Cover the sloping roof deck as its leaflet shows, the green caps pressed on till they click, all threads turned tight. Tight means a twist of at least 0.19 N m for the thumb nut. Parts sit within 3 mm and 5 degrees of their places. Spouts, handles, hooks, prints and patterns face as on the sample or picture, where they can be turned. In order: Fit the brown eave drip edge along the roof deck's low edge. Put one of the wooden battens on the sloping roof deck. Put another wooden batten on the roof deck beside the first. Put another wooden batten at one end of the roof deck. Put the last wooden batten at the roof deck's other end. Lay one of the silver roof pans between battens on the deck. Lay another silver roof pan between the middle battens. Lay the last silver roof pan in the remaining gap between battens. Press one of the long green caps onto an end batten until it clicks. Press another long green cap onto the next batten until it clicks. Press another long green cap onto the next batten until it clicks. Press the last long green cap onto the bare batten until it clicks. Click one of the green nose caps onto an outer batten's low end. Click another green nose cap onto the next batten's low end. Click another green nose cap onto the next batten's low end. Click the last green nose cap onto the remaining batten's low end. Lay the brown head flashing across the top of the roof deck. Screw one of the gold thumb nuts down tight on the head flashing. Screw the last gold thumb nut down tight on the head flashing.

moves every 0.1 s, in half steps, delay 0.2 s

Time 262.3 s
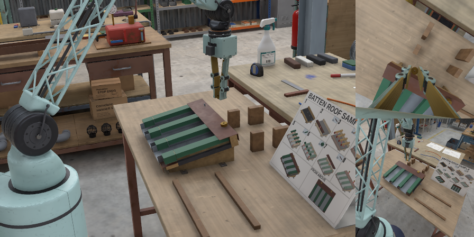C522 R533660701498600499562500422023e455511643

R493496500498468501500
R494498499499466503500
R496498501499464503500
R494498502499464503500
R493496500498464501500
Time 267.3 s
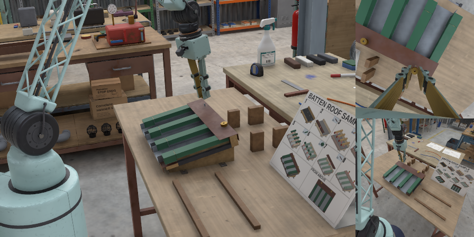C522 R516659702517599504444506582023e435498639

R501520502
hold
hold
hold
R502506499
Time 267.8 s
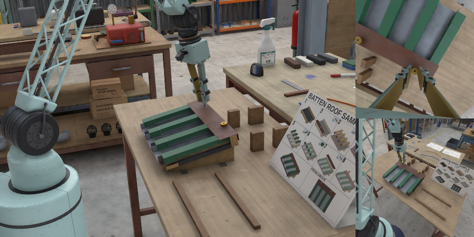C522 R515663702517599504443506582023e436500641

R503510498502500499500
R503514498
R502512499
R501512502
R501512502500504500500
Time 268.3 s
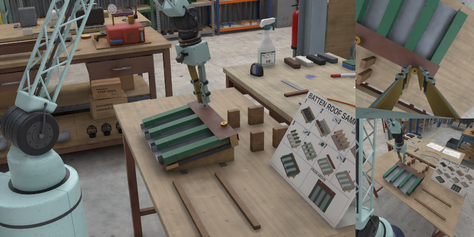C522 R516665702517598505443506582023e437500641

R501508502503520501500
R500502500507542503500
R500502500510562505500
R500502500512574504500
R500502500514580503500
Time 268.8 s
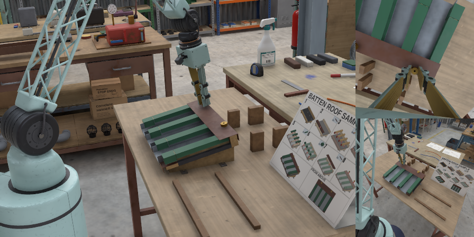C522 R516666702517598505461502592023e438501642

R500502500514582503500
R500502500515582505500
R500502500515580505500
R502502499515578505500
R502502499513580506500
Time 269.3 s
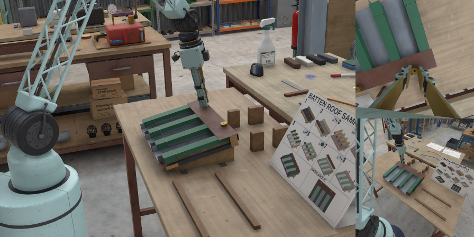C522 R516667702517598504526491596023e438501642

R500502500514580503500
R500502500514580503500
R500502500512580504500
R502502499514580507500
R500502500515580505500
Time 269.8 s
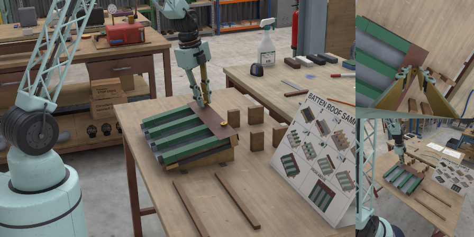C522 R516667702518598505587482545023e438501642

R501502497514580503500
R500502500512580504500
R500502500512580504500
R500502500515582505500
R499502498515582505500
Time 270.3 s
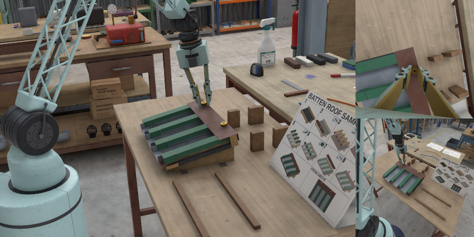C522 R516667702517598505597484480023e438501642

R500502500515580505500
R500502500512580504500
R500502500513580506500
R500502500515580505500
R499502498515580505500
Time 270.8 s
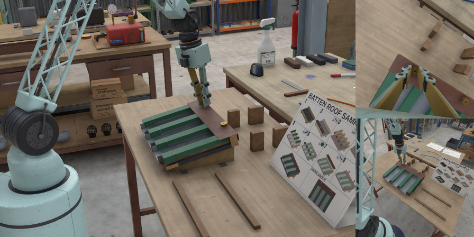C522 R516667702517598504550495414023e438501642

R500502500514580503500
R500502500513580506500
R500502500515580505500
R500502500515580505500
R500502500514580503500
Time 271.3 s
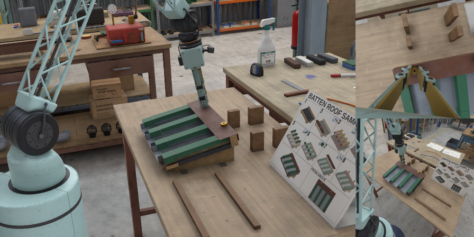C522 R516667702517598505479508403023e438501642

R500502500513580506500
R500502500515580505500
R500502500514580503500
R500502500514580503500
R500502500515580505500
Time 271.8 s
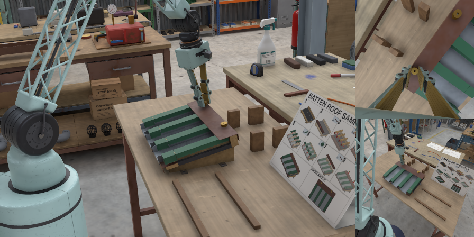C522 R516667702517598505419517444023e438501642

R500502500515582505500
R500502500513580506500
R500502500513580506500
R500502500514570503500
R500502500510554501500
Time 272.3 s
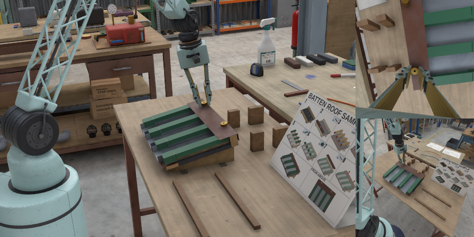C522 R516667702517599504403516516023e439501642

R500502500506534501500
R500502500501516502500
hold
hold
hold
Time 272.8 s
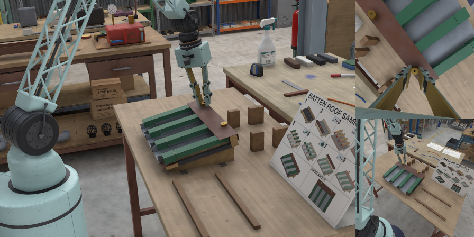C522 R516667702517598504414513550023e438501642

R500500500501500502510
R500500500501500502508
R500500500500498500500
hold
R500498500499496498500
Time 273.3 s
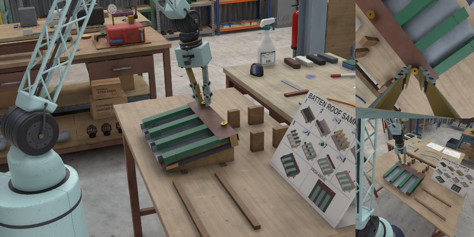C522 R516667702517598505414512550031e439501642

R500500500497480499500
R500500500492458498500
R502500499489438498500
R500500500488426496500
R500500500486420497500
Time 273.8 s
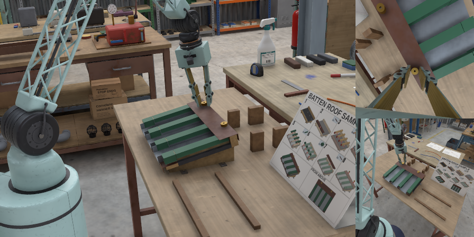C522 R516667702517598505406515530031e438501642

R498500501486420497500
R500500500485420495500
R502500499487418494500
R500500500486420497500
R500500500486420497500
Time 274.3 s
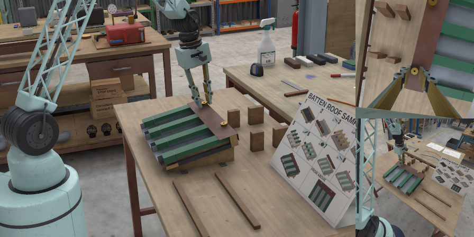C522 R516667702517598505415517450031e438501642

R500500500486420497500
R500500500486420497500
R500500500488420496500
R500500500487420494500
R500500500485420495500
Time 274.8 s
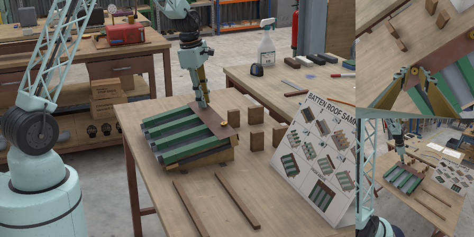C522 R516667702516599505473509404031e439501642

R500500500486420497500
R500500500486420497500
R500498500488420496500
R500500500485420495500
R502500499485420495500
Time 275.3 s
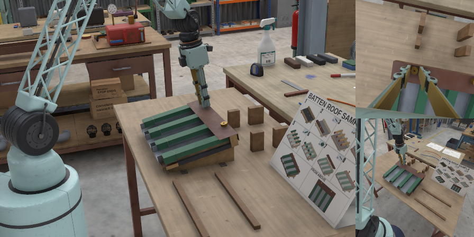C522 R516667702517598505539498408031e438501642

R498500501486420497500
R500500500486420497500
R500500500488418496500
R500500500488418496500
R500500500485420495500
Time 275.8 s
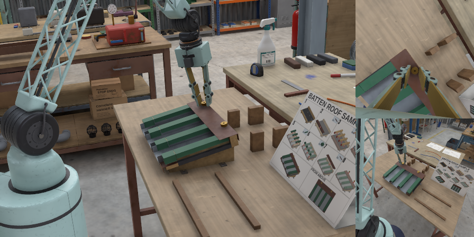C522 R516667702517598505593486467031e438501642

R500502500485420495500
R500500500485420495500
R502500499488420496500
R500500500488420496500
R500500500486420497500
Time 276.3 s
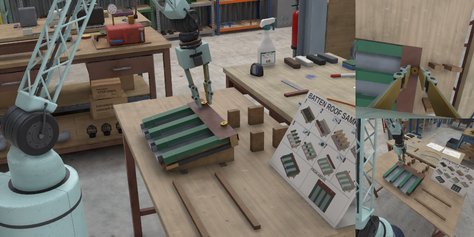C522 R516667702517598504593482533031e438501642

R498498501485420495500
R500500500485418495500
R500500500486420497500
R500500500486420497500
R500500500488420496500
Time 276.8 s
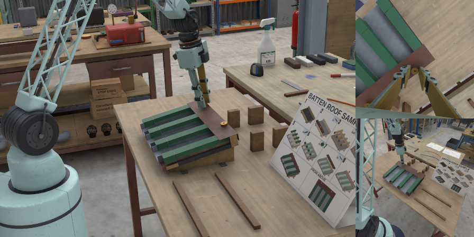C522 R516667702517598505537489592031e438501642

R500500500488420496500
R502500499485420495500
R500502500485420495500
R500500500488430496500
R500500500492446498500
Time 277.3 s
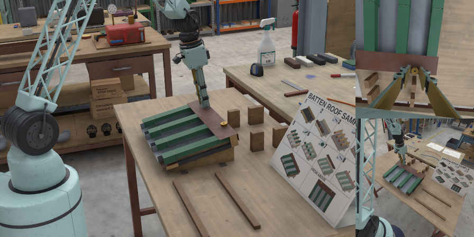C522 R516667702517598504471501596031e438501642

R500500500494466499500
R500500500497486499500
hold
R500500500500500500483
hold
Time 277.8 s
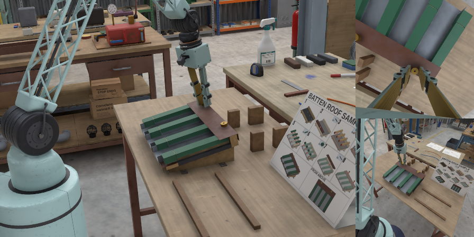C522 R516667702517598505440507580031e438501642

hold
hold
hold
R500500500503514501500
R500500500506534501500
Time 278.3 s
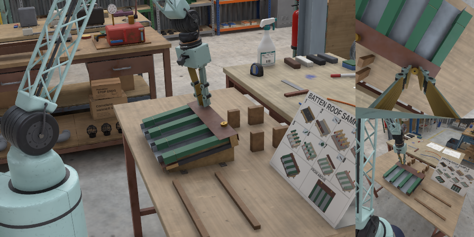C522 R516667702517598505440507580023e438501642

R500500500509554503500
R500500500512570504500
R500500500514578503500
R500500500514580503500
R500500500515580505500
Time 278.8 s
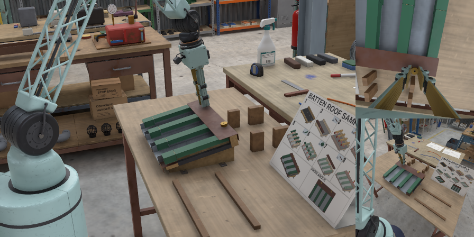C522 R516667702517598505480499598023e439501642

R500500500513580506500
R500500500514580503500
R500500500514580503500
R499500498515580505500
R500500500513580506500
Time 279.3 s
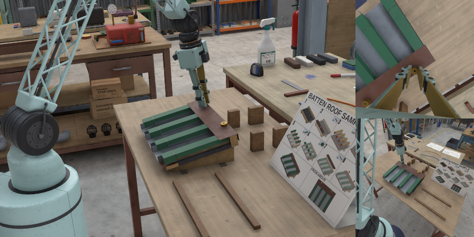C522 R516667702518598505558486581023e438501642

R500500500512582504500
R500500500512582504500
R499500498515580505500
R499500498515580505500
R499500498514580503500
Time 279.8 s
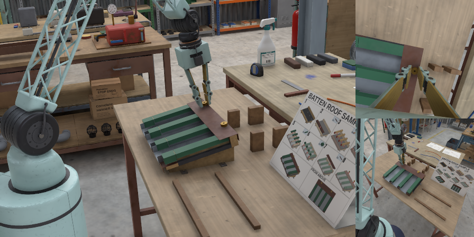C522 R516667702517598505597483518023e439501642

R500500500512580504500
R500500500515580505500
R500500500515582505500
R499500498514580503500
R500500500513580506500
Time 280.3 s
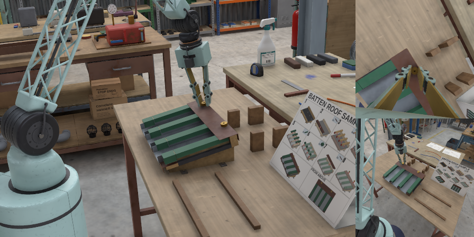C522 R516667702517598505583488445023e438501642

R500500500513580506500
R500500500513580506500
R499500498514580503500
R499500498514580503500
R500500500514580503500
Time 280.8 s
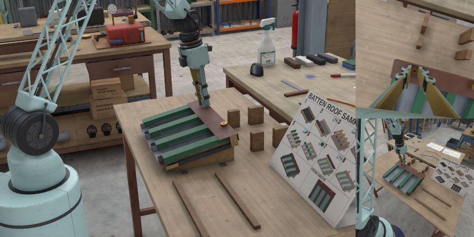C522 R516667702517598505524501403023e439501642

R500500500513582506500
R500500500515582505500
R500500500514580503500
R499500498514580503500
R500500500513580506500
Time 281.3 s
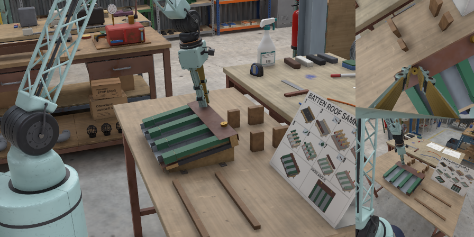C522 R516667702517598505451513413023e438501642

R500500500516580506500
R500500500514580503500
R499500498513580501500
R500500500512580504500
R500500500516582506500
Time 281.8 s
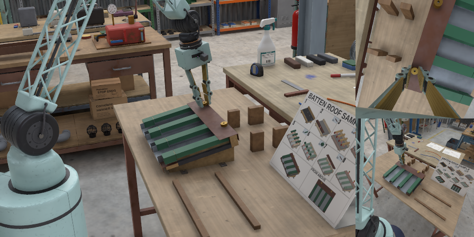C522 R516667702518598504406518471023e438501642

R500500500515580505500
R500500500514574503500
R500500500508554502500
R500500500506534501510
R500500500503522501508
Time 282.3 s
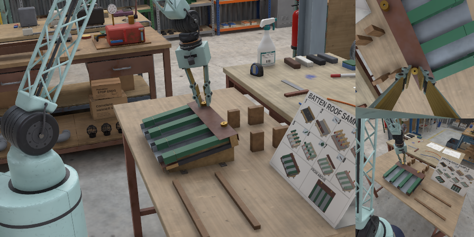C522 R516667702517598505407514535023e439501642

R500500500503514501500
hold
hold
R500500500500500500500
hold
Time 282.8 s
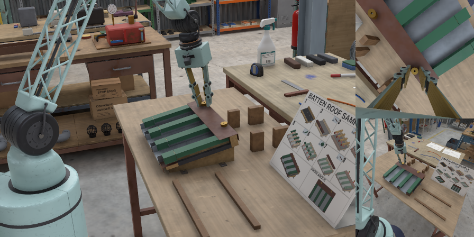C522 R516667702517598505413513548031e439501642

hold
R500500500497478499500
R500500500492456498500
R500500500489438498500
R500500500488426496500
R502500499488420496500
R500500500486420497500
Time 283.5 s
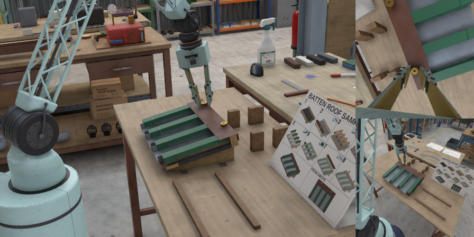C522 R516667702517599505402516515031e439501642

R500500500485420495500
R498500501485420495500
R500500500488420496500
R500500500486420497500
R499500498486420497500
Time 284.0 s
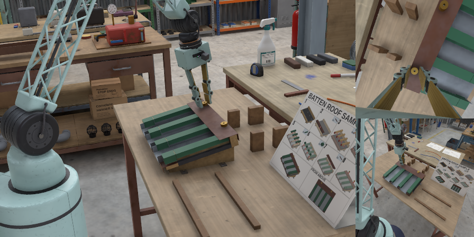C522 R516667702517598505424516437031e439501642

R500500500485420495500
R502500499487420494500
R500500500488420496500
R500500500486420497500
R500502500486420497500
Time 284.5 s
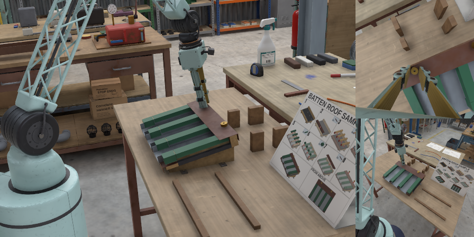C522 R516667702517598505488507401031e438501642

R498500501486420497500
R500498500485420495500
R501500502485420495500
R500500500488420496500
R502500499488420496500
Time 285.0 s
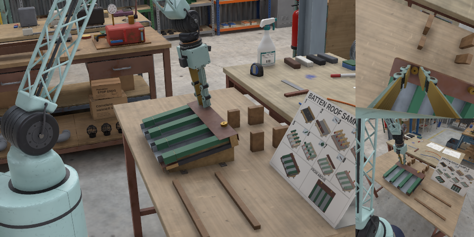C522 R516667702517598504552495415031e439501642

R500498500486420497500
R500500500485420495500
R500502500485420495500
R500500500488420496500
R500500500486420497500
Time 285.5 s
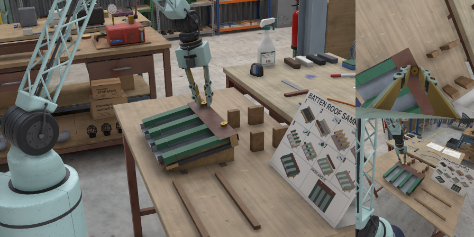C522 R516667702517598505597484481031e439501642

R499500498485420495500
R500500500487420494500
R500500500488420496500
R500500500486420497500
R500500500486420497500
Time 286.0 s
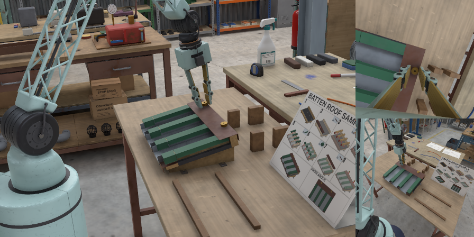C522 R516667702517598505587482547031e438501642

R500500500486420497500
R500500500485420495500
R501500502487420494500
R500500500488422496500
R500500500486420497500
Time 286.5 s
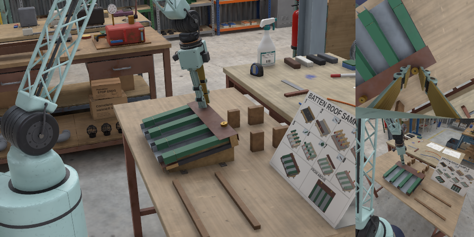C522 R516667702517598504531490595031e439501642

R500500500486420497500
R500500500485420495500
R502498499488430496500
R500500500492446498500
R500500500494466499500
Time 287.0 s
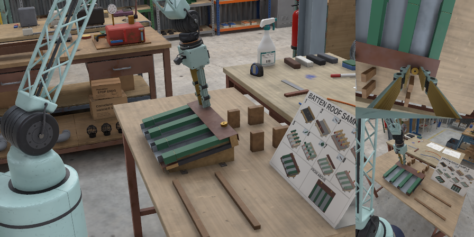C522 R516667702517598504459503591031e439501642

hold
hold
R500500500500502500483
R500500500
hold
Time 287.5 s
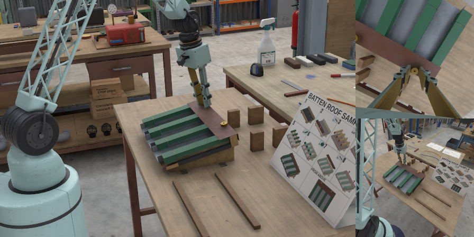C522 R516667702517598504441506581030e439501642

hold
hold
R500500500503512501500
R500500500506532501500
R500500500509554503500
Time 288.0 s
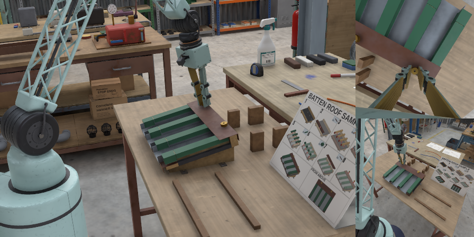C522 R516667702517598505444506583023e439501642

R500500500512570504500
R500500500514578503500
R500500500514580503500
R500500500515580505500
R500500500515582505500
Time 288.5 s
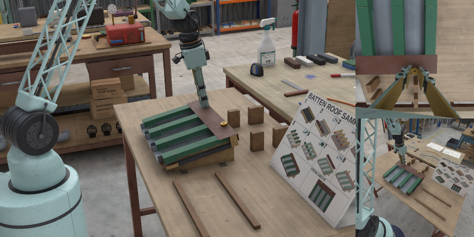C522 R516667702517598505503495600023e438501642

R500500500514582503500
R500500500514580503500
R500500500515580505500
R500500500516580506500
R500500500512580504500
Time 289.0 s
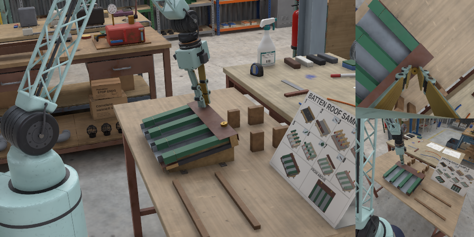C522 R516667702517598505570484569023e439501642

R499500498512580504500
R500500500512580504500
R499500498515580505500
R499500498515582505500
R499500498515580505500
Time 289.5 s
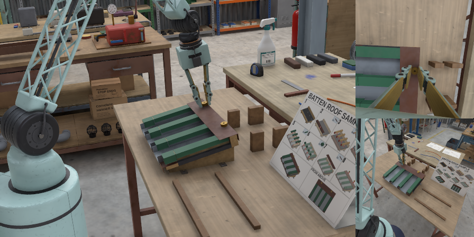C522 R516667702517598504598483509023e439502642

R499500498514580503500
R500500500512580504500
R500500500513580506500
R500500500513580506500
R499500498515580505500
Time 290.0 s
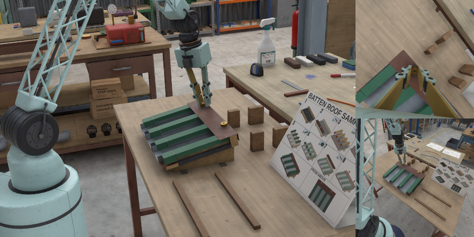C522 R516667702517598504573490432023e439502642

R499500498515582505500
R499500498515582505500
R500500500513580506500
R500500500513580506500
R500500500514580503500
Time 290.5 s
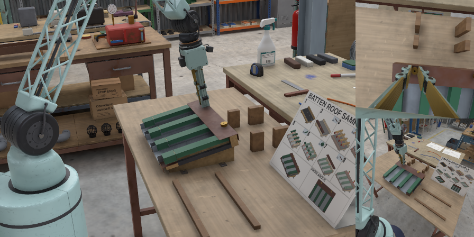C522 R516667702517598505515502401023e439501642

R499500498514580503500
R499500498514580503500
R500500500516580506500
R500500500515582505500
R500500500514580503500
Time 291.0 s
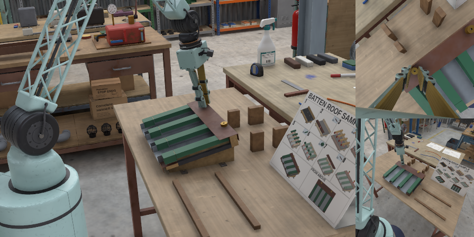C522 R516667702517598505438514423023e439501642

R500500500512580504500
R500500500515580505500
R500500500515582505500
R500500500515582505500
R500500500512580504500
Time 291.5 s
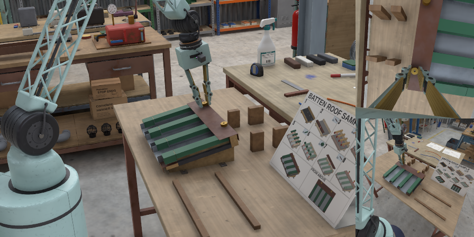C522 R516667702517598505404518480023e439502642

R500500500512574504500
R500500500509554503500
R500500500508534502510
R500500500506522501508
R500500500503514501500
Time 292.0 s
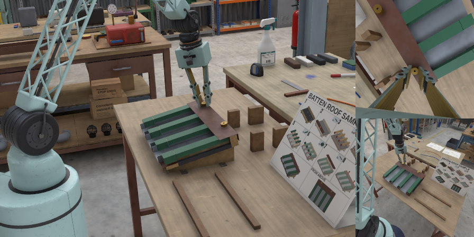C522 R516667702517598505411513544023e439502642

hold
hold
hold
hold
R500500500497480499500
R500500500492456498500
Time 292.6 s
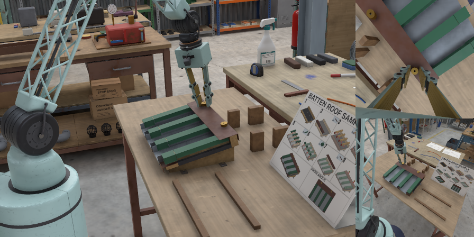C522 R516667702517598505414512550031e439501642

R500500500489436498500
R500500500488426496500
R502500499487422494500
R500500500485420495500
R500502500486420497500
